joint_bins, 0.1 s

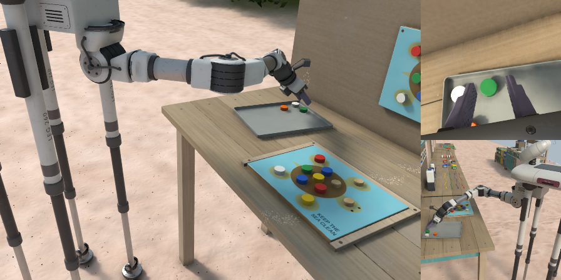R joints 1 91 -98 88 -123 54 57, 770 484 62, 49 46 -73, 69 -73 0, 42. Torso joints 639. Base. Camera 866 -818 570, -30 82 -49, 93 35 3

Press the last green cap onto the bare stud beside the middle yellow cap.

127 128 128 127 128 128 128 97 128 128 128 128
